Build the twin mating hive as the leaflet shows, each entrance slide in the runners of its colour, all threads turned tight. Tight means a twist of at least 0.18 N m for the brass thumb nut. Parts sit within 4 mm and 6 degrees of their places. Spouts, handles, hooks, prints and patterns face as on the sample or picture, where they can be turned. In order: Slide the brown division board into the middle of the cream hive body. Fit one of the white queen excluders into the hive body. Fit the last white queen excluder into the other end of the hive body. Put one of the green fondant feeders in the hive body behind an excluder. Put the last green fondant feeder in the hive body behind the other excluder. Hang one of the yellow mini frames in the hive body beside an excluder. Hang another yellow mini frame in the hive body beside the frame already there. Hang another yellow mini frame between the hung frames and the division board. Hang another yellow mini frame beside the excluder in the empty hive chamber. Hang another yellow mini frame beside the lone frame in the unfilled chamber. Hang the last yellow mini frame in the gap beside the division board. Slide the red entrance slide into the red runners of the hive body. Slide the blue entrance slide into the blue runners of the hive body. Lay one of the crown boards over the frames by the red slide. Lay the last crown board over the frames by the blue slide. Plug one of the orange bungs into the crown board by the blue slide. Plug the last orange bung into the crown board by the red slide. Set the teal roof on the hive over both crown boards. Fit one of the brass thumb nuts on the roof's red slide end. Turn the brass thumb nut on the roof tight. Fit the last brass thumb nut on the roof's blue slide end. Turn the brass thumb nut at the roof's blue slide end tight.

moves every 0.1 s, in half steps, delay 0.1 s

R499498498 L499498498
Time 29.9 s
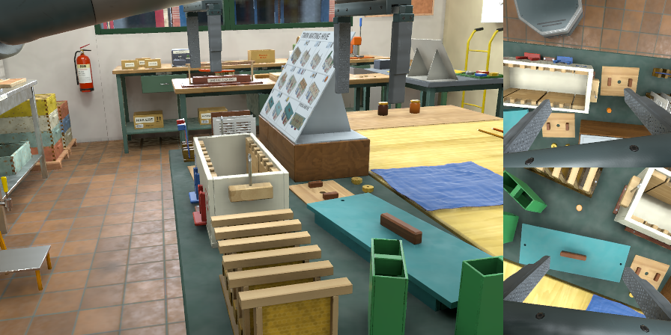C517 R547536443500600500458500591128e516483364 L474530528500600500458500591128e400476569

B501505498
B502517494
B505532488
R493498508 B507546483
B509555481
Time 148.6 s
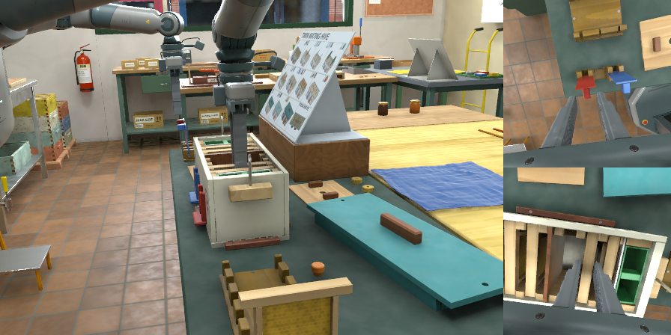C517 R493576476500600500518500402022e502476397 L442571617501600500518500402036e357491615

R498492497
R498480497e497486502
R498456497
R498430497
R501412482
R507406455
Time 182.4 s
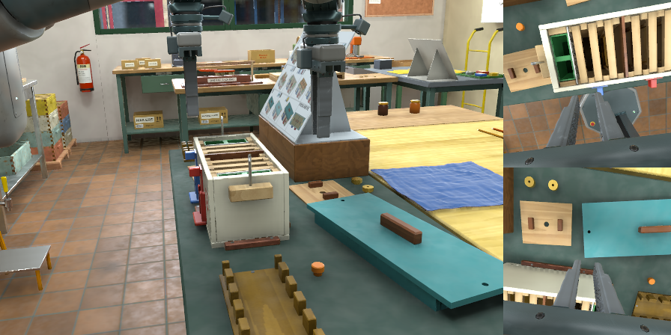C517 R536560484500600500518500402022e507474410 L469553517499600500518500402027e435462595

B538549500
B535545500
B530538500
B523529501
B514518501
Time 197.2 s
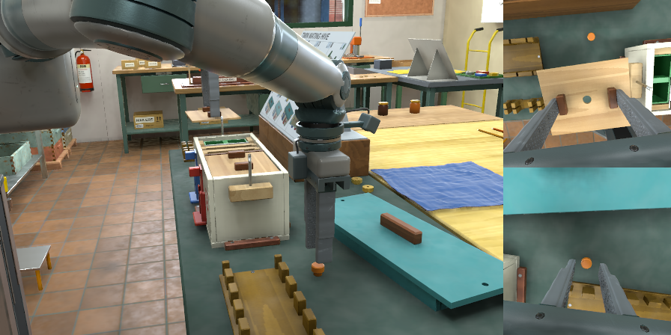C517 R525594419500600500519500402041e476498355 L473559562500600500525500403099e436468634

L553408441500504500500
L570448420
L573482404500504500500
L564504388500504500500e590498396
L541512377499504498500
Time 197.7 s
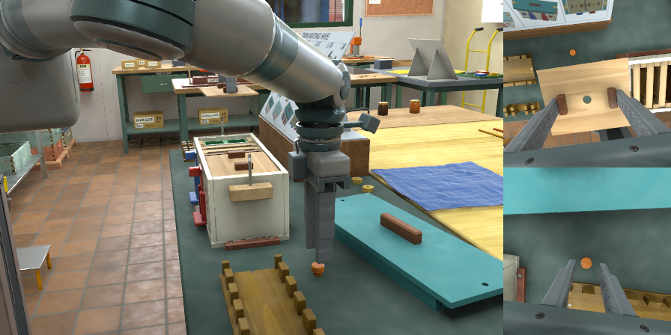C517 R525595419500600500519500402041e476498355 L488545544499600500522500402099e448458616

L514514370500504497500
L489522371499504498500
L477538378499504498500
L474560397499504498500
L480584425
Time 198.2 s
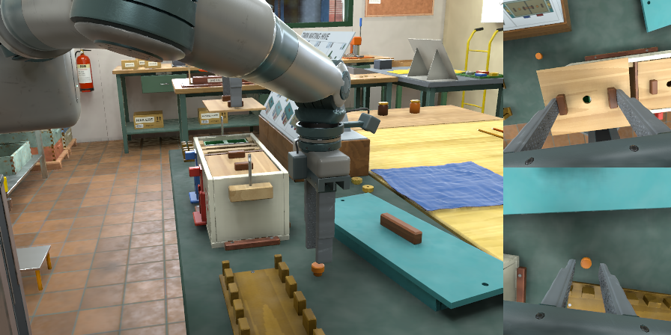C517 R525594419500600500519500402041e476498355 L488552517500600501519501402099e462459594

L485584456
L491570482e525540474
L494542495e513524488
L496520501e506512495
Le503506498
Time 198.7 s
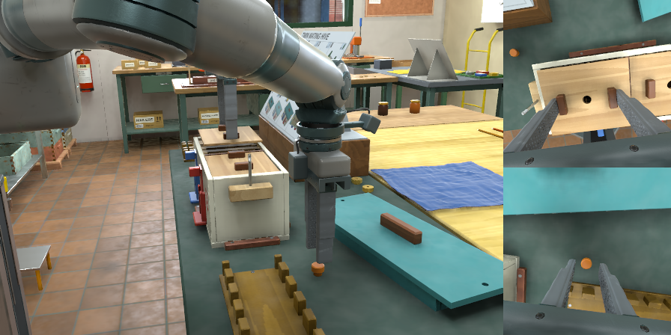C517 R525594419500600500519500402041e476498355 L486565511500600500519500402099e467465588

hold
hold
L498504501
L497512500
L497518500
L497518500
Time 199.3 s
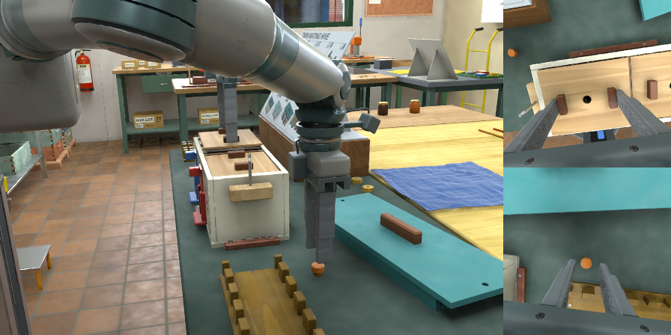C517 R525594419500600500519500402041e476498355 L486567511500600500519500402099e468466587

L498516501
L497514502
L497510502
hold
hold
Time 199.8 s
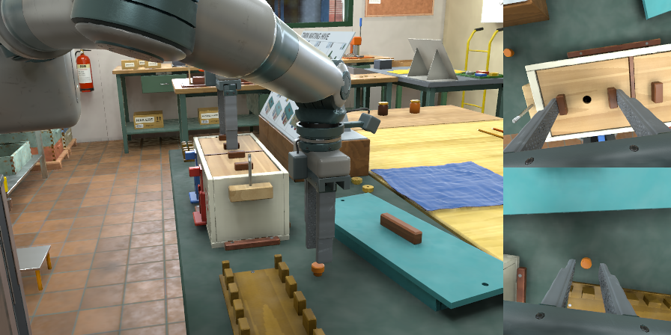C517 R525594419500600500519500402041e476498355 L486570511500600500519500402099e469469587

L498500501500500500515
hold
hold
hold
L496494501
L496484501
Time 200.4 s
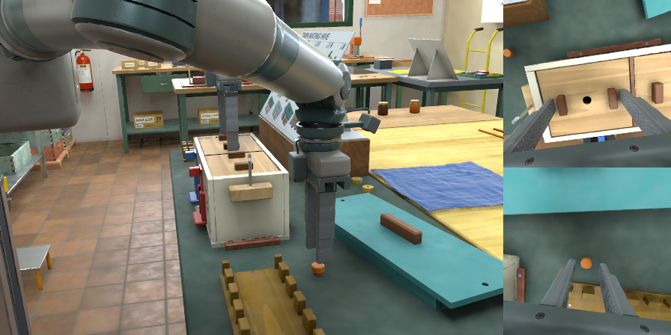C517 R525594419500600500519500402041e476498355 L486571511500600500518500402114e469469587

L497468502
L506442508500502500500
L517422520500506500500
L544428542500516500500
L569452566500524500460
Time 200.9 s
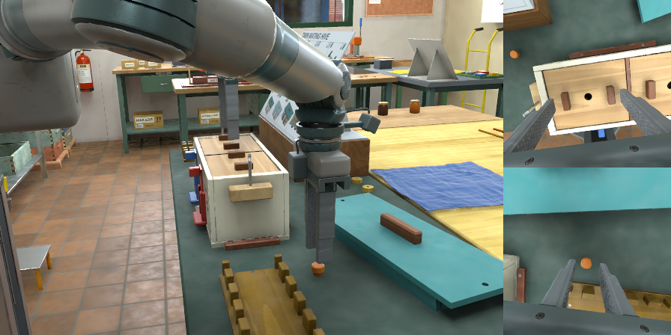C517 R525594419500600500519500402041e476498355 L488561512500600500516500401114e466463590

L584482587500530500460
L587502600500532500460e486534558
L571512612500534500500e480534564
L549516620500536500500
R496496501 L522518628500536497500
